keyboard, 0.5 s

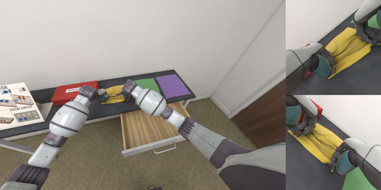R -146 667 563, 1 100 -1, -38 1 93, 0, tips 25 54 149, 30 73 151, 7 63 153. L -328 667 530, -1 100 -1, 10 -1 -99, 0, tips 23 -58 150, 30 -83 153, 6 -61 153. Base. Head -14 48. Camera 1487, 0 74 67, 100 0 0

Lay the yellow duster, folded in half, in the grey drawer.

R> f2 thumb 0 5 0 index 0 -4 -1 middle 0 -3 0 L> f2 thumb 1 -8 -5 index 0 7 -3 middle 0 3 -2
